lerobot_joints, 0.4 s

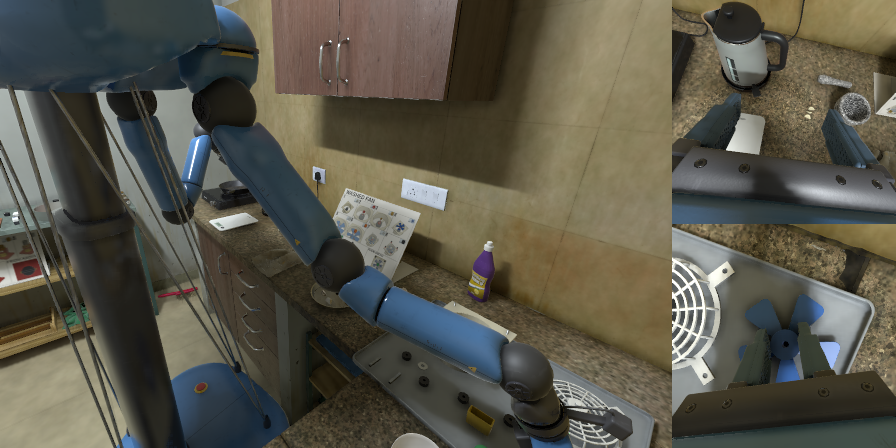R joints 83 39 45 9 -55 162, 190 -886 774, 18 -47 -87, -93 -36 0, 33. L joints 28 10 134 27 -104 158, 513 339 1021, 70 -12 -71, -16 -99 0, 94. Torso joints 630. Base. Camera -283 -775 1326, 73 57 -39, 63 -78 3
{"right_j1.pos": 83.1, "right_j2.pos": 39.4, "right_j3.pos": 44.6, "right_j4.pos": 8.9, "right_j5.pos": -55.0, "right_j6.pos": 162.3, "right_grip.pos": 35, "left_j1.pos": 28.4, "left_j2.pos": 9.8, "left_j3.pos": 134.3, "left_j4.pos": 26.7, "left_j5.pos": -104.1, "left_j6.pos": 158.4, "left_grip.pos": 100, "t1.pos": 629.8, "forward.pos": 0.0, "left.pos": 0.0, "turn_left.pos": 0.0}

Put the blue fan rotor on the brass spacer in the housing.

{"right_j1.pos": 83.1, "right_j2.pos": 38.2, "right_j3.pos": 51.6, "right_j4.pos": 8.4, "right_j5.pos": -60.8, "right_j6.pos": 163.4, "right_grip.pos": 30, "left_j1.pos": 28.4, "left_j2.pos": 9.8, "left_j3.pos": 134.3, "left_j4.pos": 26.8, "left_j5.pos": -104.1, "left_j6.pos": 158.3, "left_grip.pos": 100, "t1.pos": 629.9, "forward.pos": -0.1, "left.pos": 0.1, "turn_left.pos": 0.0}
